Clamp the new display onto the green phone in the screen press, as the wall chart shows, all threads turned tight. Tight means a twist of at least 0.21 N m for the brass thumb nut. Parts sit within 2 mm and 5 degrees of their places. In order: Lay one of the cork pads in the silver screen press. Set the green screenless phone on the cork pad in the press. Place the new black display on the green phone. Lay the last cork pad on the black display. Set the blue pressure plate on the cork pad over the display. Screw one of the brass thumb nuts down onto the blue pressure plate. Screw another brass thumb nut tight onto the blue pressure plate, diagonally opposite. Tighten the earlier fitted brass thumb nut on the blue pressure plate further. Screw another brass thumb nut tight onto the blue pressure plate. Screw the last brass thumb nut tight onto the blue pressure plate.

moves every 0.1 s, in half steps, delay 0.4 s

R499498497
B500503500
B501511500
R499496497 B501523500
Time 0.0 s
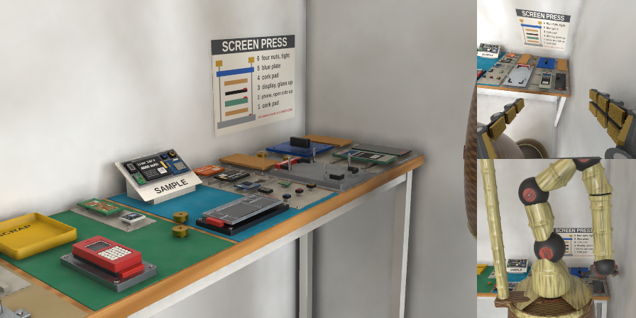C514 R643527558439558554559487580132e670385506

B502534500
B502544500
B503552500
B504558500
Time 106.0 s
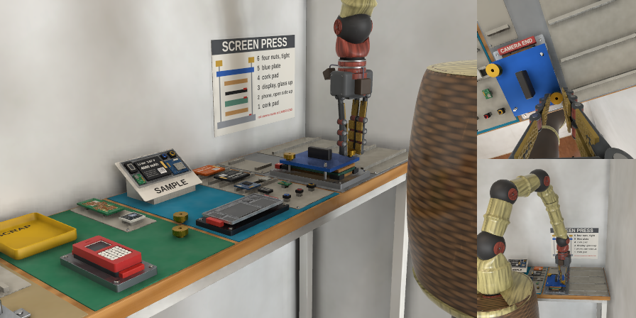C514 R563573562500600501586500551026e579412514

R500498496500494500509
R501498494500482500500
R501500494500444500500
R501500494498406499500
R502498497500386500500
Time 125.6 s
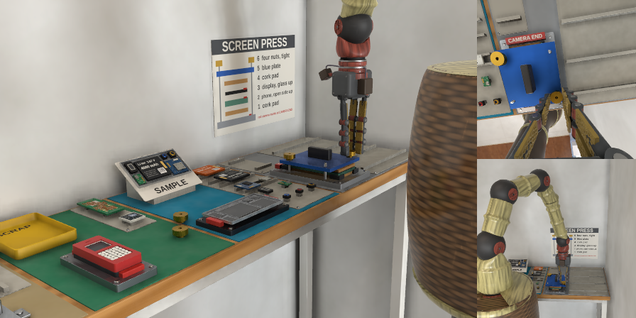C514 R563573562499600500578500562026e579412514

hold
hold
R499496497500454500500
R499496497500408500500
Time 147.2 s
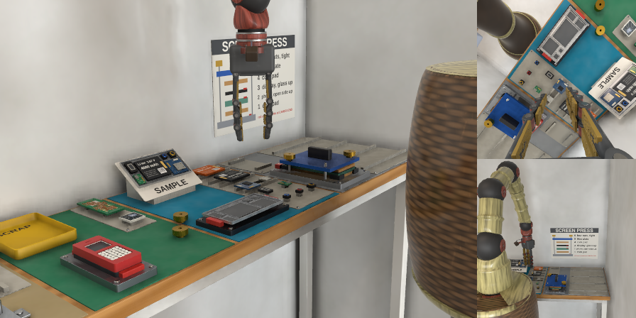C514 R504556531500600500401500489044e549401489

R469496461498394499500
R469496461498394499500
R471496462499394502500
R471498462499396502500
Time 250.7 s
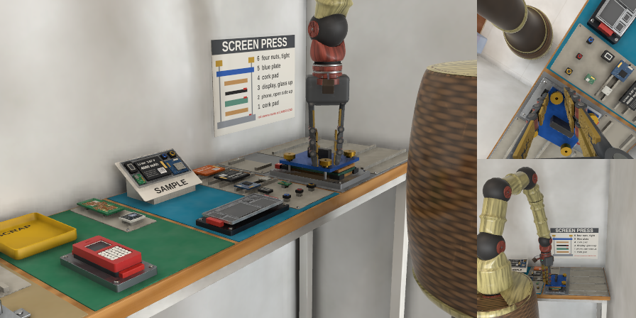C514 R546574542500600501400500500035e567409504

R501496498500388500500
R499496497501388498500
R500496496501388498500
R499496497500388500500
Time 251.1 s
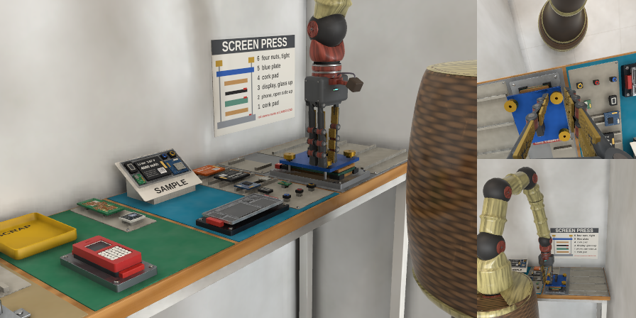C514 R545574542500600501430500429035e567409504

R501498498498390499500
R501498498500390500500
R501496498500388500500
R501496498500388500485
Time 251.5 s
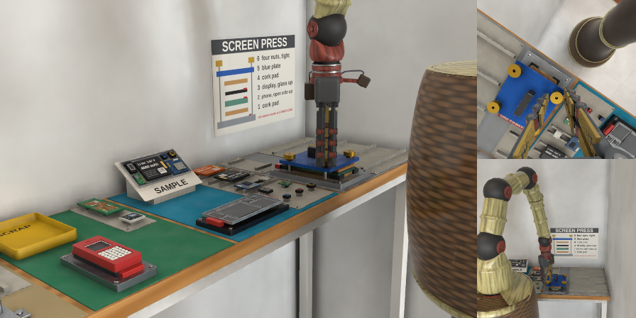C514 R545574542500600501501501400035e566409504

R501496498501390498500
R500496496501396498500
R499496497500418500500
R499496497500446500500
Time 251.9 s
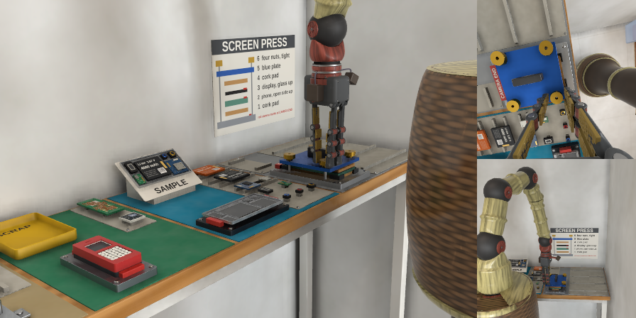C514 R545574542500600500571500430035e566409505

R500498500500472500500
hold
hold
R500498500500502500490
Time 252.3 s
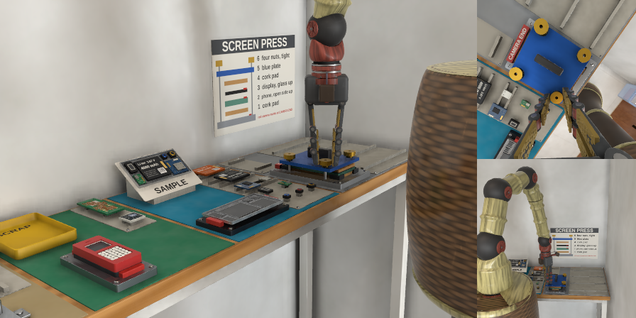C514 R546574542501600501600500492027e566408505

hold
R500498500502508501500
R500498500502536501500
R500498500502568501500
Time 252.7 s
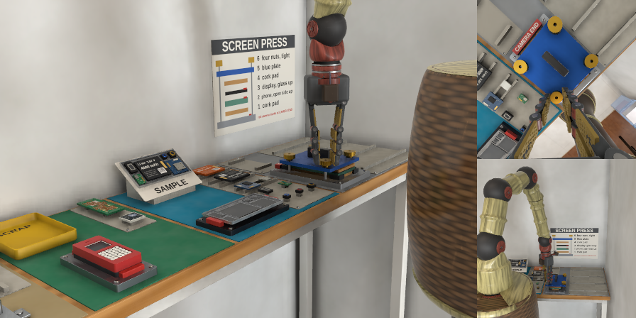C514 R546574542501600501600499505026e566409505

R500498500502586501500
R500498500502590501500
R500498500502592501500
R501498498501590503500
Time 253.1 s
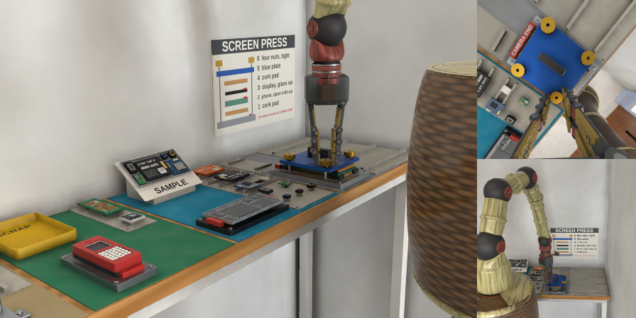C514 R545574542501600501599499490026e566409505

R501498498501580503500
R501498498502568501500
R501498498502560501500
R501498498502560501500
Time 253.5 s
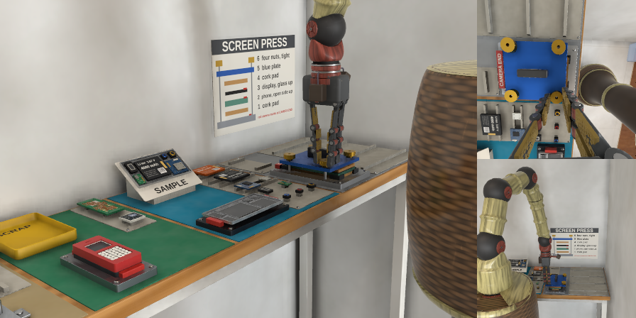C514 R545574542501600501575500434026e566409505

R503496499502560501500
R503496499502558501500
R501496498502558501500
R502496497502560501500
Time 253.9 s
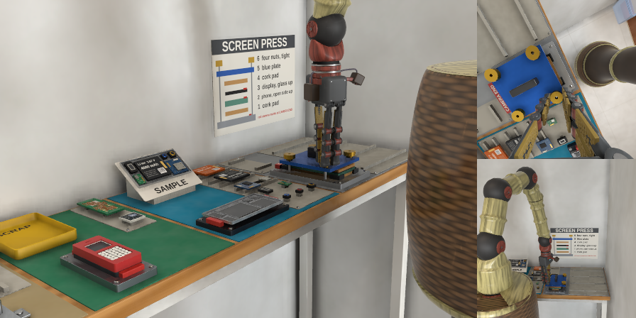C514 R545574542500600500536500407026e566409505

R502496497502560501500
R502496497502558501500
R502496497500558500500
R502496497500560500500
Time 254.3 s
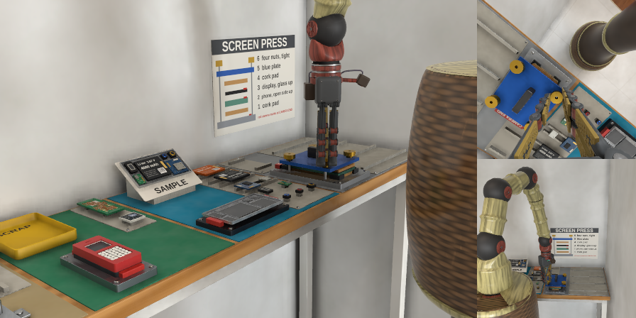C514 R545574542500600500495500400026e567409505

R502496497501560498500
R502496497500558500500
R502496497500558500500
R502496497502560501500
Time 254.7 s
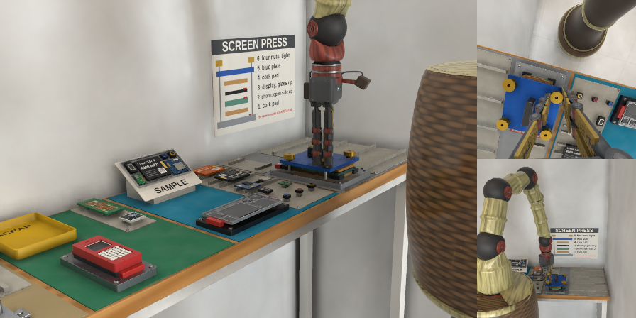C514 R545574542500600500454500411026e567409504

R502496497500560500500
R502496497500558500500
R502496497500558500500
R500496496500558500500
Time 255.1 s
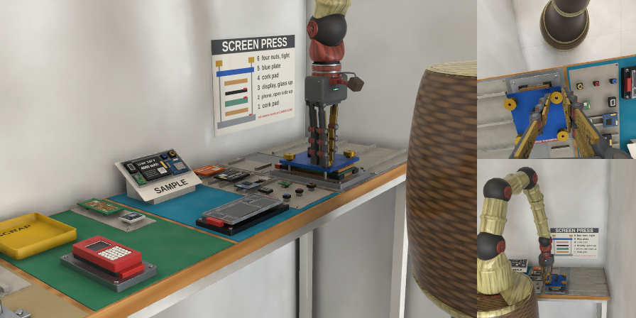C514 R545574542500600500422500437026e567409504

R501496498500492500500
R499496497500470500500
hold
hold
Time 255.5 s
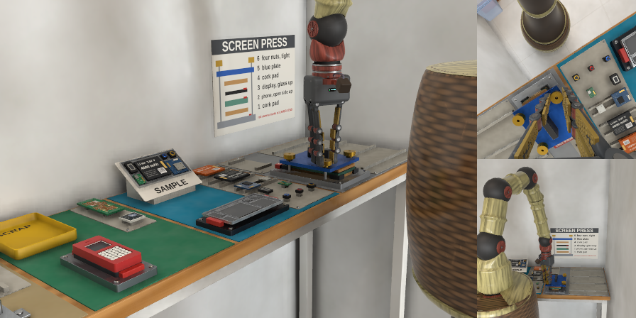C514 R546574542500600501404500474026e567409504

hold
R501496498500518500500
R501496498500538500500
R499496497500548500500
R499496497500550500500
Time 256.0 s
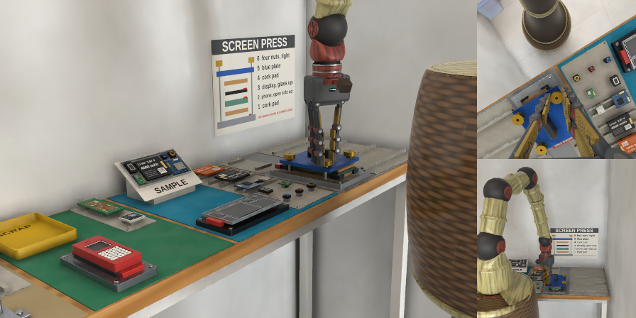C514 R546574542500600500406500466025e567409504

R499496497502552501500
R499496497502552501500
R499496497502552501500
R501496498500552500500
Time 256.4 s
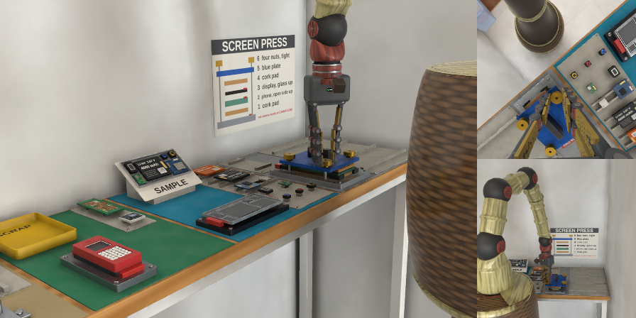C514 R546574542500600500401500486026e567409504

R501496498500550500500
R501496498500552500500
R500496500502552501500
R500496500502552501500
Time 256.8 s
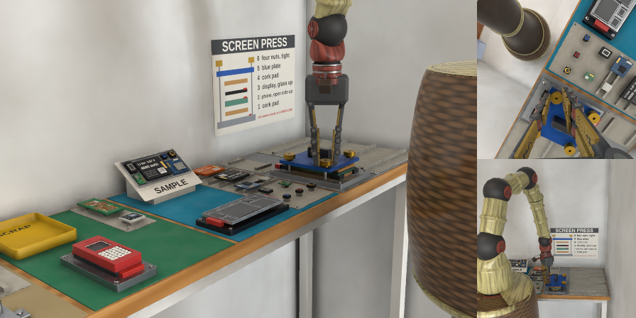C514 R546574542500600501402500521026e567409504

R500496500502552501500
R499496497500552500500
R501496498500552500500
R501496498500550500500
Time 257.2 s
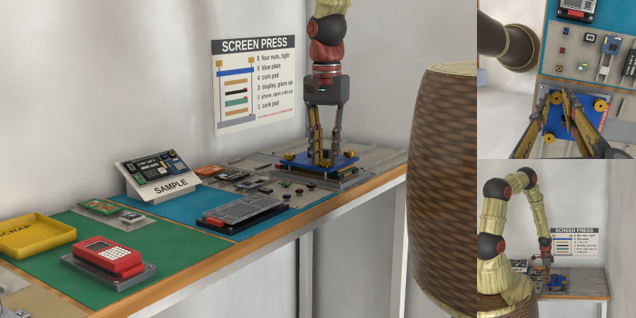C514 R546574542500600500415500553026e567409504

R501496498502550501500
R501496498502552501500
R501496498502552501500
R500496500500552500500
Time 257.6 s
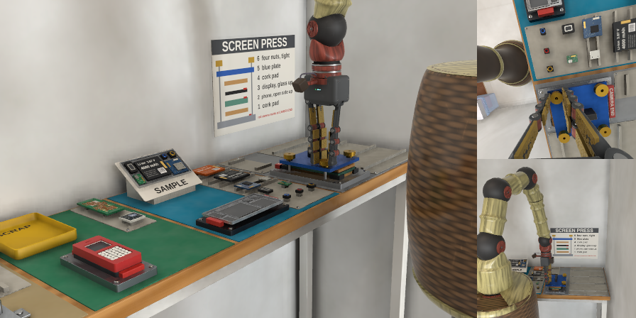C514 R545574542500600500438500579026e567409504

R500496500500552500500
R501498498500548500500
R501498498502532501500
hold
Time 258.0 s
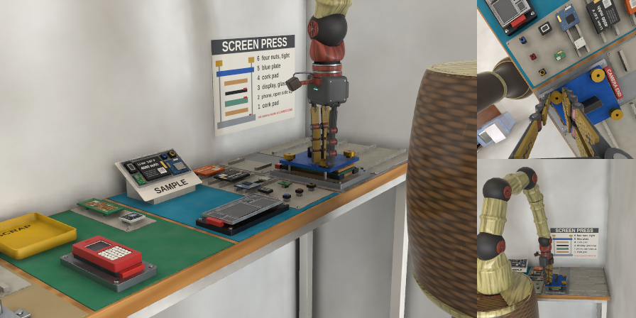C514 R546574542500600501469499595026e567409504

hold
hold
R501496498500512500500
R501496498500524500500
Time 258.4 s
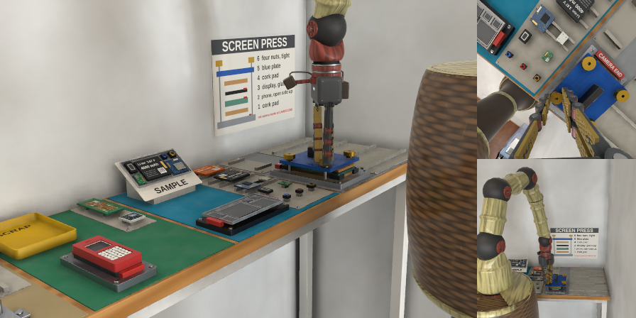C514 R545574542500600500498500600026e567409504

R501496498500530500500
R500496500502530501500
R501496498500498500500
hold
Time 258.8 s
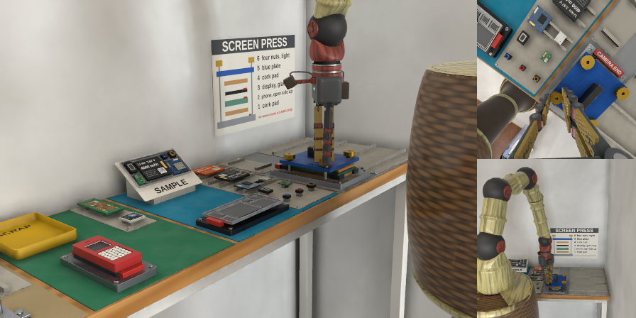C514 R545574542500600500502500600025e567409504

hold
hold
hold
R501496498500510500500
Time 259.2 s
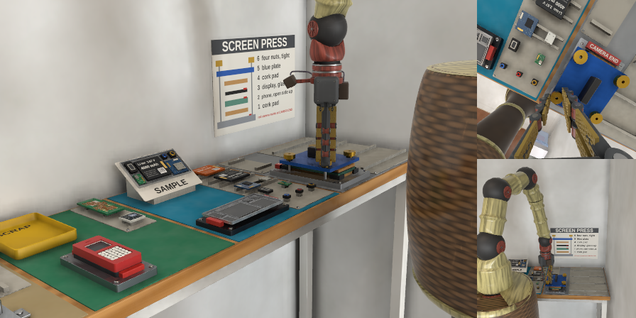C514 R546574542500600500516500599026e567409504

R501496498500522500500
R501496498502530501500
R501496498502532501500
R501496498500532500500
R502496497500532500500
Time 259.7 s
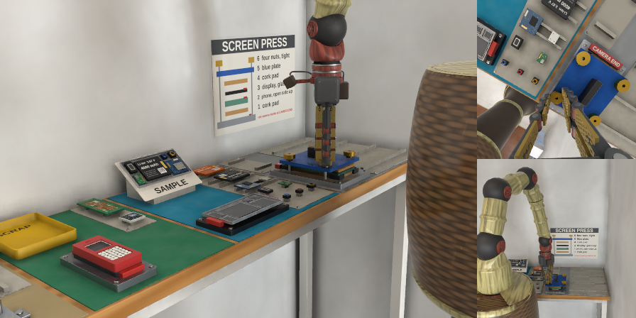C514 R546574542500600500513500599025e567409504

R502496497500532500500
R502496497500530500500
R502496497500520500500
hold
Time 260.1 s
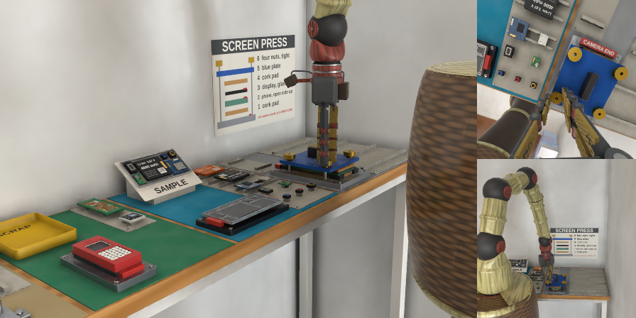C514 R545574542500600500533500594026e567409504

hold
R502496497501504498510
hold
R502496497500502500500
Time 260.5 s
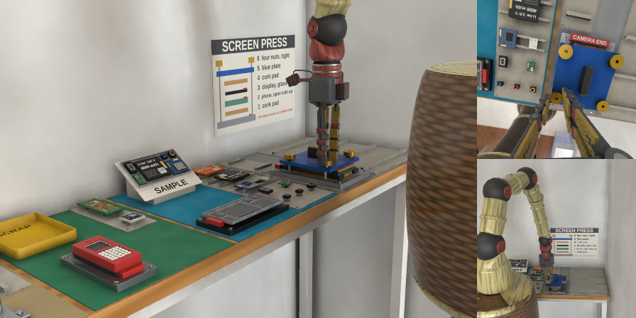C514 R545574542500600500549500587026e567409504

hold
hold
hold
hold
